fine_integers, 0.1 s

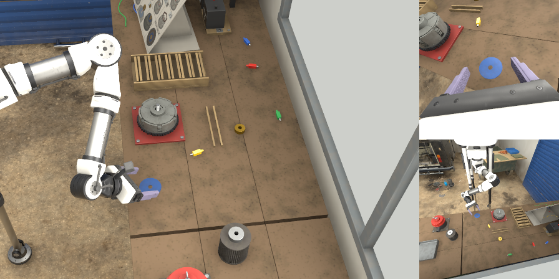R 673 -36 848, 63 49 -60, 61 -79 0, 92. Base. Camera 758 -1023 2274, 6 63 -78, 100 -2 6
67286,-3588,84796,-24328,-8307,-12193,9213,0,0,0

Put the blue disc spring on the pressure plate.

68124,-2677,82596,-24340,-8340,-12209,8013,2,2,1
